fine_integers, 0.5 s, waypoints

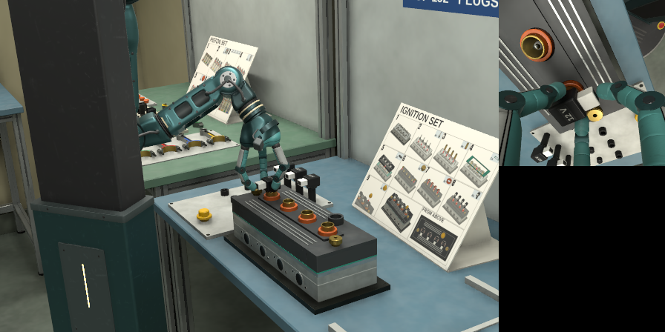R 195 -244 154, 1 -2 -100, 13 99 -2, 42, tips 0 -30 153, 24 14 152, -26 15 153. Base. Camera -1177 -884 715, 85 42 -33, 42 -90 -6
19527,-24394,15441,2080,31207,-252,4187,0,-2987,15278,2439,1408,15222,-2569,1483,15300,0,0,0

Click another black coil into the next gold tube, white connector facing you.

21155,-23952,18137,2081,31210,-240,5009,0,-3299,15274,2889,1622,15227,-2919,1697,15207,3,0,6
